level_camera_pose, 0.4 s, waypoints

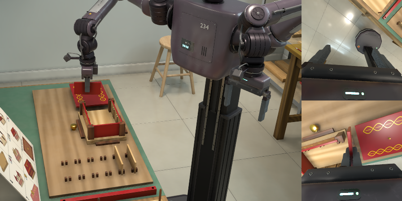R -222 964 1819, -1 100 0, -9 0 100, 5. L 322 678 1204, 0 100 0, -74 0 68, 110. Base. Camera 1103, 3 48 87, 100 -6 0
R444741705499600500491500600005 L581670551500600500426500568110 B500500500

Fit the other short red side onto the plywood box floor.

R456743700500600500472500596000
